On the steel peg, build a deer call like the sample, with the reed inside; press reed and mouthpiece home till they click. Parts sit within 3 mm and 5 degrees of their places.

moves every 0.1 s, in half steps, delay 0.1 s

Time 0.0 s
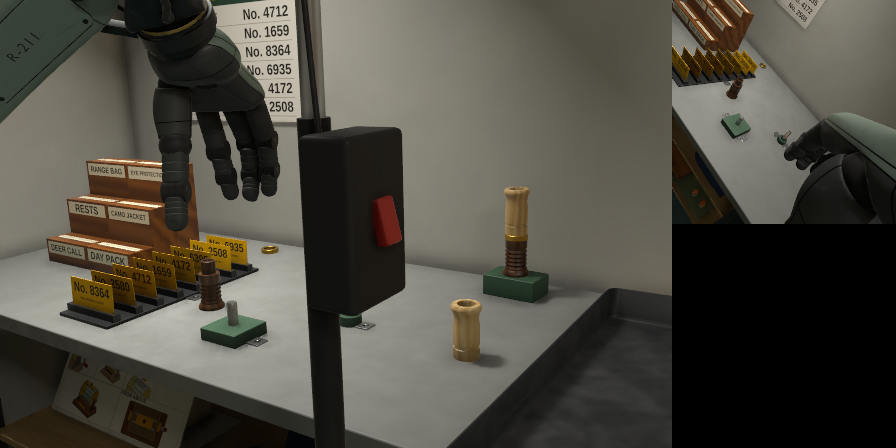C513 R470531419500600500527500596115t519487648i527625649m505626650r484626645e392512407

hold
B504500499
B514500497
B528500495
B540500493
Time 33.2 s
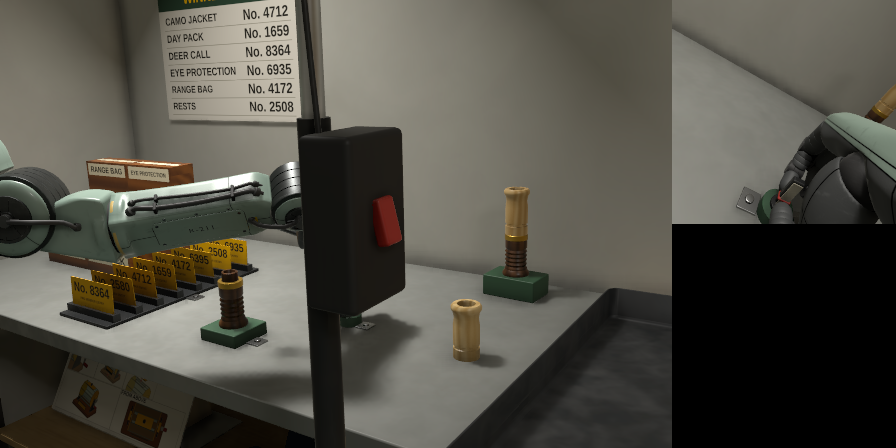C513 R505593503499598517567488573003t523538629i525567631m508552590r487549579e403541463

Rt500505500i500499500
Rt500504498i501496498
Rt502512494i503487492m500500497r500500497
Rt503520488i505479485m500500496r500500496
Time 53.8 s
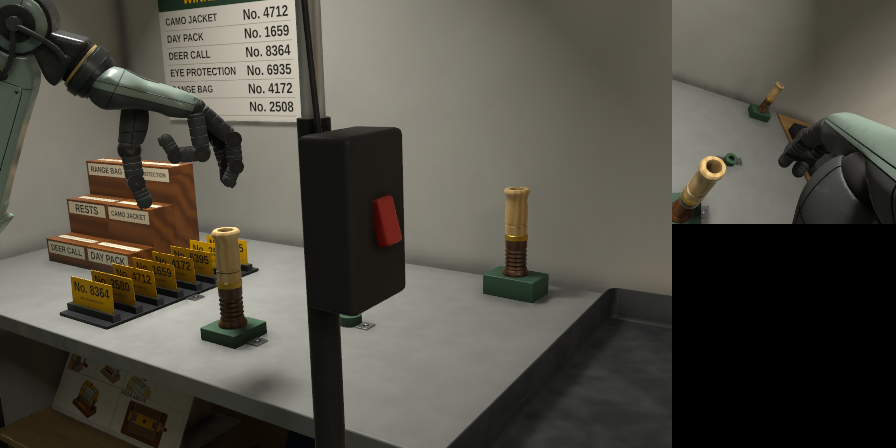C513 R453536471517598505595482527089t519502648i531610650m508611650r487548579e371558458

done
